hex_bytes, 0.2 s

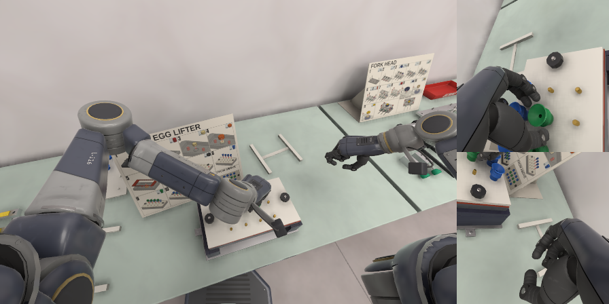R 360 480 312, 0 100 1, -91 -1 42, 7, tips 17 30 107, 18 63 108, 7 43 74, -10 40 66, -21 39 59. L 87 528 210, 0 100 0, -63 0 -77, 40, tips 15 -19 125, 24 -74 126, 6 -74 125, -10 -41 64, -21 -40 58. Base. Head 0 52. Camera 673, 0 79 61, 100 0 0

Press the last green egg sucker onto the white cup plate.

800800800800800800EC180080080080080080080080080080080080080080080075384A6557FC8017E28EB8008008008007F48008017E78008007FF814800800800800800800800800
